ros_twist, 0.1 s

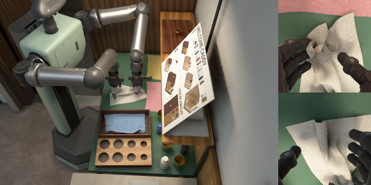R 334 101 860, -1 2 -100, -39 92 2, 79, tips 0 -49 145, 23 47 147, 0 47 147, -23 47 147. L 444 191 839, -3 6 -100, 37 -93 -7, 46, tips 0 31 145, 23 -33 147, 0 -32 147, -23 -30 147. Base. Camera 908 -696 2065, -28 55 -78, 89 45 0

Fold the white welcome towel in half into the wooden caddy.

right_twist: {linear: {x: 0.000, y: 0.000, z: 0.000}, angular: {x: 0.00, y: 0.00, z: 0.00}}
right_gripper: {position: 0.079}
right_thumb: {thumb_x: 0.000, thumb_y: 0.000, thumb_z: 0.000}
right_index: {index_x: 0.000, index_y: 0.000, index_z: 0.000}
right_middle: {middle_x: 0.000, middle_y: 0.000, middle_z: 0.000}
right_ring: {ring_x: 0.000, ring_y: 0.000, ring_z: 0.000}
left_twist: {linear: {x: 0.000, y: 0.003, z: 0.020}, angular: {x: 0.00, y: 0.00, z: 0.00}}
left_gripper: {position: 0.061}
left_thumb: {thumb_x: 0.000, thumb_y: 0.000, thumb_z: 0.000}
left_index: {index_x: 0.000, index_y: 0.000, index_z: 0.000}
left_middle: {middle_x: 0.000, middle_y: 0.011, middle_z: 0.003}
left_ring: {ring_x: 0.000, ring_y: 0.000, ring_z: 0.000}
cmd_vel: {linear: {x: 0.000, y: 0.000}, angular: {z: 0.00}}
